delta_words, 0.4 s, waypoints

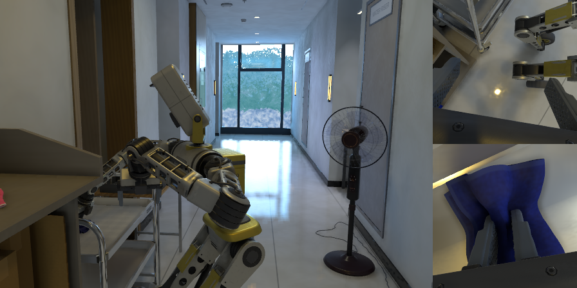R -662 630 1594, -39 91 12, 28 -1 96, 17. L -236 338 1050, -15 84 52, 96 1 27, 99. Base. Camera 1312, 0 15 99, 100 0 0

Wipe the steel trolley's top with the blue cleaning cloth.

R left 15 down 4 near 158 ccw 12 close 7 L left 1 down 1 tipaway 0 B500500500
